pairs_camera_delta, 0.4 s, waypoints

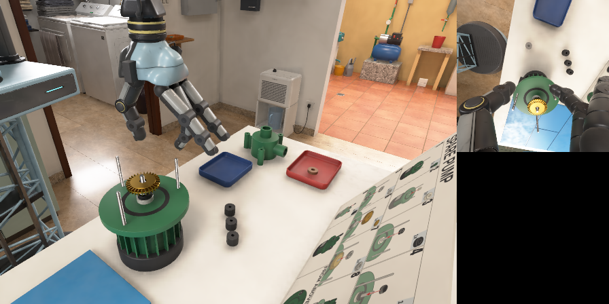R -135 -34 554, -2 86 50, 93 20 -30, 67, tips 0 -46 176, 30 122 159, 0 44 178, -30 124 157. Base. Camera 467, 3 -86 -51

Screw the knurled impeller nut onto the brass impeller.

position x=+7 y=+82 z=+141 rotation rx=-0.3 ry=+5.9 rz=+3.7 index index_x=+0 index_y=+3 index_z=-3 middle middle_x=+0 middle_y=+1 middle_z=+0 ring ring_x=+0 ring_y=+0 ring_z=+0 | base forward=+0 left=+0 turn_left=+0.0
